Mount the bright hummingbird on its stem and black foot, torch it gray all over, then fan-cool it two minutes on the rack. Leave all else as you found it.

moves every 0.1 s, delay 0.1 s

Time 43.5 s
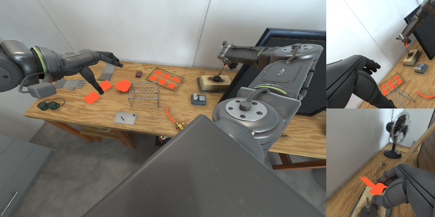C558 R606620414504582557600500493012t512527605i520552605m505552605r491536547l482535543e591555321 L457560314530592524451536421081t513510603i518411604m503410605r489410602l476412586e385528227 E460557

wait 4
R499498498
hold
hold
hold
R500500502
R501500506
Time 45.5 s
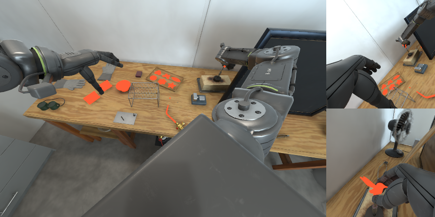C558 R606625419504582557600500492013t512527605i520552605m505552605r491536547l482535543e586559327 L457560314530592524451536421081t513510603i518411604m503410605r489410602l476412586e385528227 E460557

hold
R500499498
R500501498
R500503498
R500505498
R500506498
R499506499
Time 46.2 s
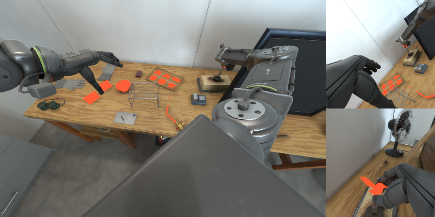C558 R606627419505582557600500492013t512527605i520552605m505552605r491536547l482535543e585560327 L457560314530592524451536421081t513510603i518411604m503410605r489410602l476412586e385528227 E460557

R499506499
R499506499
R500506498
R500506498
R500505498
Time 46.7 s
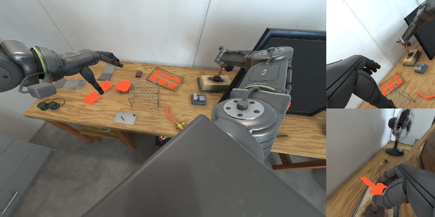C558 R606630419505582557600500492013t512527605i520552605m505552605r491536547l482535543e584561328 L457560314530592524451536421081t513510603i518411604m503410605r489410602l476412586e385528227 E460557

hold
hold
R500500498
hold
hold
hold
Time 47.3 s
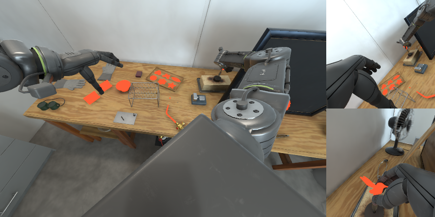C558 R607631419505582557600500492012t512527605i520552605m505552605r491536547l482535543e584561329 L457560314530592524451536421081t513510603i518411604m503410605r489410602l476412586e385528227 E460557

Rt501505499i500497499m500498499
Rt501500500i500499500m500500501
Rt500499500i500501500m500501500
Rt499499500i500502500m500502500
Rt499498500i500503500m500503500
Rt500497500i500503500m500503500
Rt500492500i500508500m500508500r500500501l500498502
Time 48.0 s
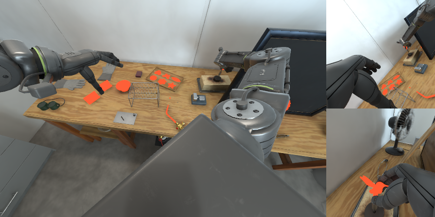C558 R606631419504582557600500492017t512525605i520555605m505554606r491536547l482535543e584562328 L457560314530592524451536421081t513510603i518411604m503410605r489410602l476412586e385528227 E460557

Rt501491500i500508500m500509500r500498505l500499502
Rr500499504l500498505
Rl500500503
Rr500500502l500500502
Rl501500501
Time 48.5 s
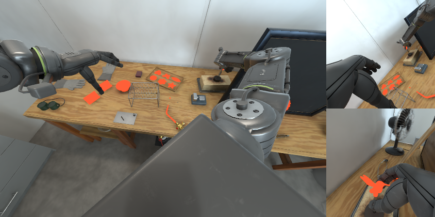C558 R606631419505582557600500492036t513515605i520563605m505564606r491535551l481533547e584561328 L457560314530592524451536421081t513510603i518411604m503410605r489410602l476412586e385528227 E460557

Rr500500502
Rl500500501
Rr500500502l500500501
Rl500500501
hold
Rr500499501l500500501
hold
R499495499 L498499498500499500500t500495501i500505501m500506500r500506500l500504502
R499489499 L496499496499498500500t500489501i500511501m500511500r500511500l500508504
R500479499 L491499495499495500500t500492501i500512501m500512500r500512500l500508504
R500469498 L487499493498493501500t500495500i500504500m500505500r500505500l500506503
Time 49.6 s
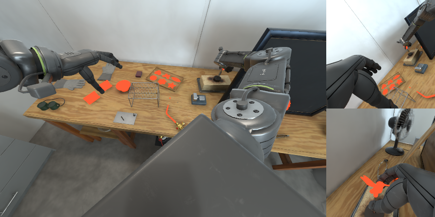C558 R606630419505582557600500492036t513515605i520564605m505564606r491534556l482533550e584561328 L456560314530592524452536420076t513505604i518417606m503416605r490416602l476416588e385528226 E460557

R500462497 L484498492498491501500t500496500i500503500m500504500r500504500l500501501
R497459497 L482498491497490501500t500490501i500504500m500502500r500502500l500502501
R492463497500497499500 L481498491497490501500t500498500i500501500
R485469496499492498500 L481499491497490501500t500492500i500503500m500503500
R476477495498486496500 L481499491497490501500t500502499i500499500m500501500
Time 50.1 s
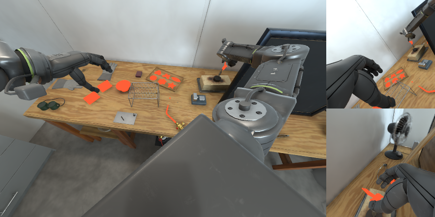C558 R606618419504582557600500493036t513515605i520564605m505564606r491534556l482533550e588557325 L451560312526593524460533414058t513495605i518425606m503424605r490424602l476422591e385525221 E460557

R469484494498481494500 L481499491496490501500
R463490493497478493500 L481498491496490501500m500499500e501491486
R460494493497476493500 L481498491497490501500t500502500
R458496493496476493500 L481498491497489501500
R457496492496476493500 L481498491497489501500
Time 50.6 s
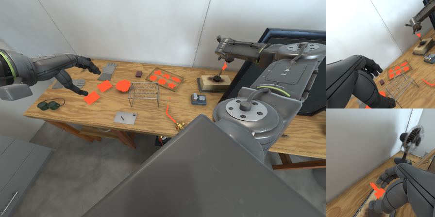C558 R594612417498584554598493516036t513515605i520564605m505564606r491534556l482533550e592554320 L443560309522595523472529408059t513497604i518424606m503425605r490424602l476422591e384523216 E460557

R457496492496476493500 L481498491497489501500
R457496492497476493500 L481499491497490502500
R457496493497476493500 L481498491497490502500
R457496492496476493500 L481498491496490502500
R457496492496476493500 L481498491496490501500
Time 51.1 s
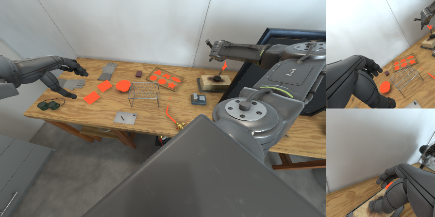C558 R578611415490587548588485546036t513515605i520564605m505564606r491534556l482533550e594552318 L436559306518596522485525404060t513497604i518424606m503425605r490424602l476423591e384521210 E460557

R457496492496476493500 L480499491496490501500
R457496493496476493500 L480498491497490501500
R457496493497476493500 L481499491497489501500
R457496493497476493500 L481498491497489501500
R457496492497476493500 L481498492497489501500
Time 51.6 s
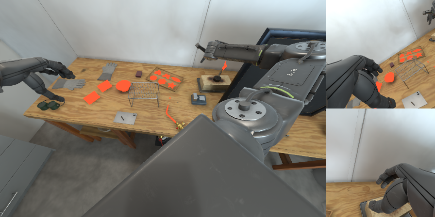C558 R561610412484591539567481572036t513515605i520564605m505564606r491534556l482533550e594552319 L428559303514597519497520402060t513497604i518424606m503425605r490424602l476423591e384520206 E460557

R456496493496476494500 L481498492497490501500e502495492
R456496493496476493500 L481499492497490501500
R456495492496476493500 L481499491497490501500
R456493489497476493500 L481498491497490502500
R454487484497477494500 L481499491496490501500
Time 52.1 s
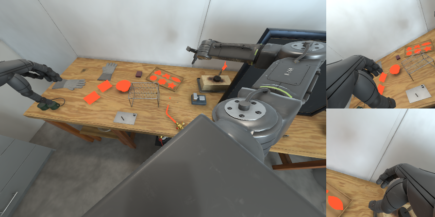C558 R544609410482594529539480590036t513515605i520564605m505564606r491534556l482533550e592553321 L421559301510598517511516402060t513497604i518424606m503425605r490424602l476423591e385519202 E460557

R453480476497479494500 L481498491497490501500
R451473469497480495500 L481498491497489501500
R450469463497481495500 L481498491497489501500
R449466461497482495500 L481498491497489501500
R449465460497482495500 L481499491496490501500
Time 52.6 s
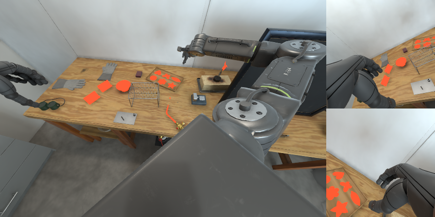C558 R526602401483596520511481598036t513515605i520564605m505564606r491534556l482533550e591553322 L414558298507599514524512404060t513497604i518424606m503425605r490424602l476423591e385519200 E460557

R449465459497482495500 L481499491496490502500
R449465459497482494500 L481499492496490502500
R449465459497482494500 L481498492497490502500e503496496
R449465459497482495500e475502522 L481498492497490501500e503496496
R450465460497482495500 L481498491497490501500
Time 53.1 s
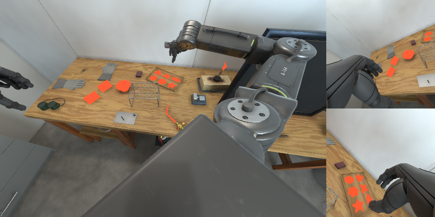C558 R505588384487598513484485598036t513515605i520564605m505564606r491534556l482533550e585554329 L406558295504600509538507408060t513497604i518424606m503425605r490424602l476423591e386518198 E460557

R452466461497483495500 L482499491497490501500
R453467462497483495500e467484523 L482499492497490501500e501498499
R452467462497483495500e465471521 L482499492497490501500e501498499
R451466461498483495500e464458518 L482498492497490501500
R451465460498483495500e461453515 L482498491497490501500
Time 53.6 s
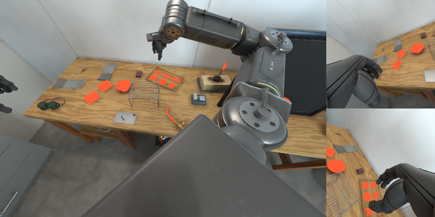C558 R488576371491599507464490593036t513515605i520564605m505564606r491534556l482533550e575551336 L399558292502600506549504413060t513497604i518424606m503425605r490424602l476423591e386517197 E460557

R451463460498483495500e458453512 L481498491497490501500
R450463459497483495500e456450508 L481498491497490501500
R452465461497483495500e456450503 L482499492497490501500
R458470466498485496500e462453498 L485499493497492501500
R468477474498489497500e470462495 L489499495498493501500
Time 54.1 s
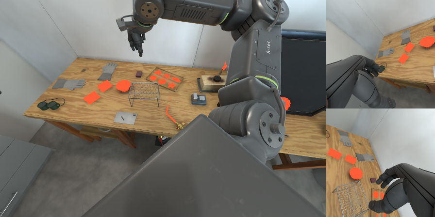C558 R469564356497600502443497582036t513515605i520564605m505564606r491534556l482533550e559533340 L392557289501600502560501420060t513497604i518424606m503425605r490424602l476422591e387517196 E460557

R481485483499493498500
L498499498
L500499499
hold
hold
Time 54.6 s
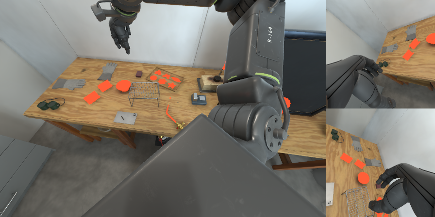C558 R461558350500600500435500576036t513515605i520564605m505564606r491534556l482533550e552523339 L389557288500600500565500424060t513497604i518424606m503425605r490424602l476423591e387516196 E460557

hold
hold
hold
R502500499
hold
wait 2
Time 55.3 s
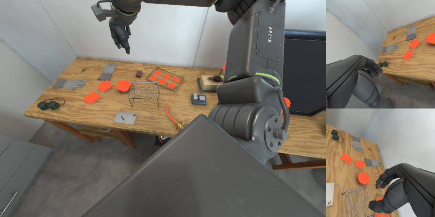C558 R461558350500600500435500576036t513515605i520564605m505564606r491534556l482533550e552523339 L389557288500600500565500424060t513497604i518424606m503425605r490424602l476422591e387516196 E460557

hold
R501496499e499497500 L501496499e500497501
R501490499e499490500 L501490499e500490501
R501480499e499482500 L501480499e500481501
R501471499e499475500 L501471498e500474501
R501465499e498470500 L501466498e500470502
R501464499e498468500 L501464498e500469502
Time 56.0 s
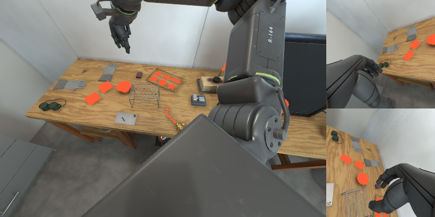C558 R461557350500600500435500576036t513515605i520564605m505564606r491534556l482533550e552523339 L389557288500600500564500424060t513497604i518424606m503425605r490424602l476423591e388516196 E460557

R501467499e499469500 L500467499e500469502
R501469499e499470500 L500469499e500470502
R500472499e499471501 L500472499e500471502
R501478499e499473501 L501477499e499473502
R501486499
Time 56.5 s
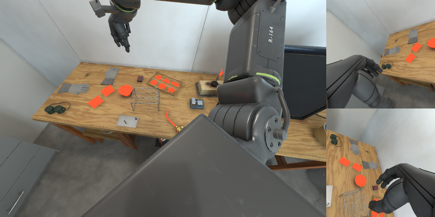C558 R461556350500600500435500576036t513515605i520564605m505564606r491534556l482533550e552523339 L389556288500600500565500424060t513497604i518424606m503425605r490424602l476423591e388516196 E460557

hold
hold
hold
hold
B497498496
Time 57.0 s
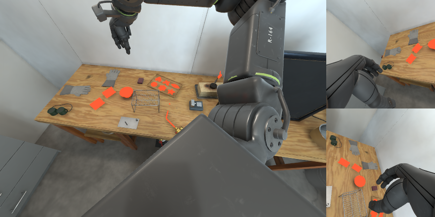C558 R462558350500600500435500576036t513515605i520564605m505564606r491534556l482533550e552523339 L389557288500600500565500424060t513497604i518424606m503425605r490424602l476422591e387516196 E460557

B489493487
B478487474
B466481460
B456476449
R509498498 B449472441
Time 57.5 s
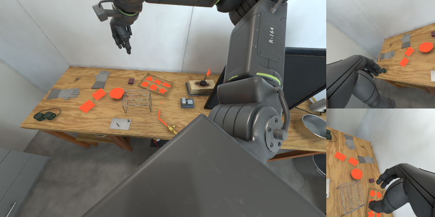C558 R463558349500600500435500576036t513515605i520564605m505564606r491534556l482533550e556523338 L390557288500600500564500424060t513497604i518424606m503425605r490424602l476422591e390516195 E460557

B444469435
B442468432
B442469433
B445471436
B450473442
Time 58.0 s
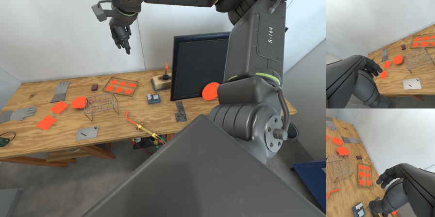C558 R461558349500600500435500576036t513515605i520564605m505564606r491534556l482533550e546523340 L389557288500600500565500424060t513497604i518424606m503425605r490424602l476423591e384516193 E460557

B459477451
L497500498500500500500 B468482462
B479488475
L494502500 B490494488
B499496496
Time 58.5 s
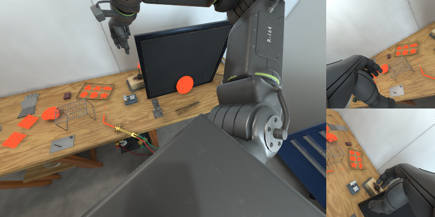C558 R460558350499600500435499576036t513515605i520564605m505564606r491534556l482533550e548523340 L388557288499600500565500424060t513497604i518424606m503425605r490424602l476423591e384516196 E460557

B502490495
B503481491
B503472486
B504465481
B504457477
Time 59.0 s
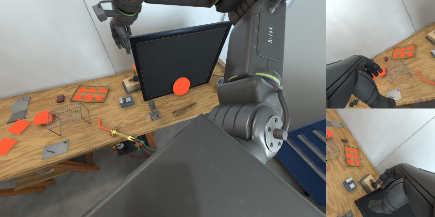C557 R462558350500600500435500576036t513515605i520564605m505564606r491534556l482533550e553524339 L390558289500600500565500424060t513497604i518424606m503425605r490424602l476423591e389516195 E460557

B505451474
L499500499 B506446472
B506442469
B506438467
B506436466
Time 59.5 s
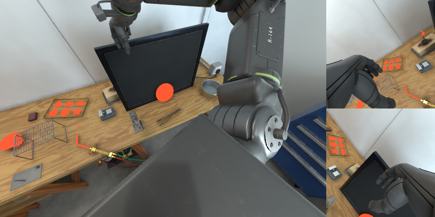C558 R462558350500600500435500576036t513515605i520564605m505564606r491534556l482533550e550523337 L389557288500600500565500424060t513497604i518424606m503425605r490424602l476423591e387516192 E460557

B506434465
B506434464
B506434465
B506437466
B506440468
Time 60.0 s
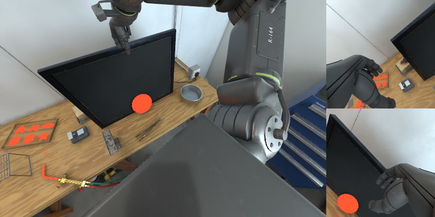C558 R461558349500600500435500576036t513515605i520564605m505564606r491534556l482533550e549523336 L389557288499600500565500424060t513497604i518424606m503425605r490424602l476423591e385516191 E460557

B506445470
B505449473
B505455476
B504462480
B504470484
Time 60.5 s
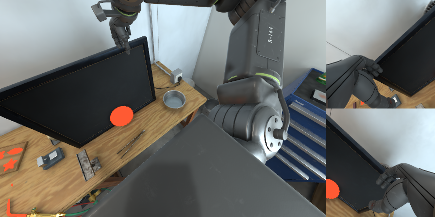C558 R461558349500600500435500576036t513515605i520564605m505564606r491534556l482533550e550523337 L389557288499600500565500424060t513497604i518424606m503425605r490424602l476423591e386516192 E460557

B502477488
B502486493
B501494497
hold
hold
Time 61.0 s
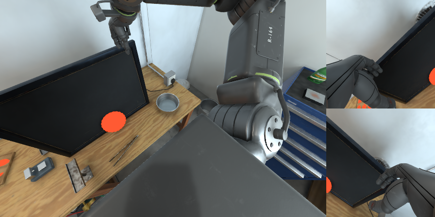C558 R461558349500600500435500576036t513515605i520564605m505564606r491534556l482533550e551523338 L389557288499600500565500424060t513497604i518424606m503425605r490424602l476423591e386516195 E460557

hold
hold
hold
hold
hold
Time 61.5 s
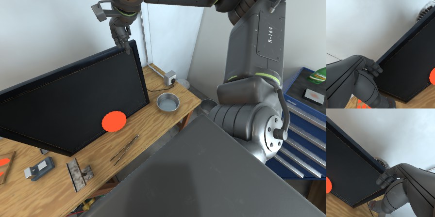C558 R461558350500600500435500576036t513515605i520564605m505564606r491534556l482533550e552523339 L389557288500600500565500424060t513497604i518424606m503425605r490424602l476423591e387516196 E460557

hold
hold
E501499
E516495
E544487
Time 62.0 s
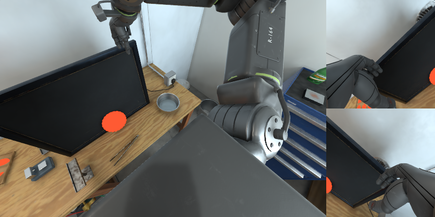C558 R462558350500600500435500576036t513515605i520564605m505564606r491534556l482533550e553523339 L389557289500600500564500423060t513497604i518424606m503425605r490424602l476423591e387516196 E460557

E579478
E607470
E620466
E614467
E589474
